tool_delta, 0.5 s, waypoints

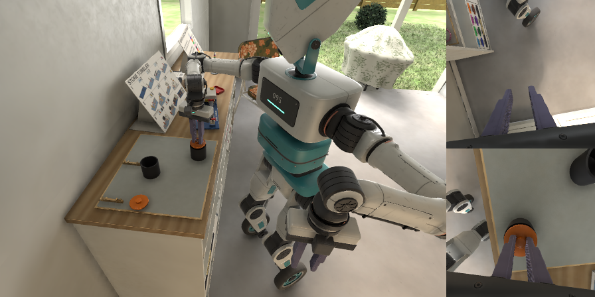R -94 650 832, 0 100 0, -93 0 37, 20. L 202 572 274, 0 100 0, 99 0 -17, 32. Base. Camera 750, 1 64 77, 100 -2 0

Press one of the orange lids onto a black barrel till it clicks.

R500500512500500500481 L500499500501500500500 B500500500
